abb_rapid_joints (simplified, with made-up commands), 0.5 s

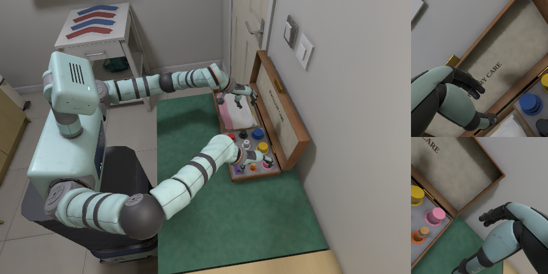R joints 131 57 -113 91 -123 56 -120, 691 -146 160, 16 0 -99, 99 0 16, 81, tips 13 -8 104, 18 88 105, 3 88 106. L joints 90 35 -32 79 67 -106 75, 721 114 199, 19 0 -98, -98 0 -19, 36, tips 12 -15 104, 17 -64 105, 4 -63 105. Torso joints 126. Base. Camera 512 -532 883, 3 60 -80, 99 -14 -7
T_ROB_R: MoveAbsJ [130.9,56.9,-112.8,91.3,-123.3,55.9,-119.6], v10, fine, tool0;
T_ROB_R: g_MoveTo 80.6;
T_ROB_R: Set_thumb [12.7,-8.2,103.9];
T_ROB_R: Set_index [17.8,87.5,104.8];
T_ROB_R: Set_middle [3.3,87.8,105.6];
T_ROB_L: MoveAbsJ [89.6,35.5,-32.5,79.0,67.3,-106.2,75.2], v10, fine, tool0;
T_ROB_L: g_MoveTo 36.1;
T_ROB_L: Set_thumb [12.3,-15.0,104.4];
T_ROB_L: Set_index [17.4,-64.0,105.1];
T_ROB_L: Set_middle [3.7,-63.3,105.1];
Set_torso [125.6];
Set_base [0.0,0.0,0.0];

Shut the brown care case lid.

T_ROB_R: MoveAbsJ [135.8,68.3,-115.2,109.8,-129.3,61.0,-114.2], v150, fine, tool0;
T_ROB_R: Set_thumb [12.7,-10.2,103.4];
T_ROB_R: Set_index [17.8,88.7,104.6];
T_ROB_R: Set_middle [3.4,90.1,105.1];
T_ROB_L: MoveAbsJ [94.1,36.4,-31.4,71.1,62.3,-96.9,66.2], v150, fine, tool0;
T_ROB_L: g_MoveTo 36.3;
T_ROB_L: Set_thumb [12.2,-14.9,104.4];
Set_base [0.0,-0.1,0.0];
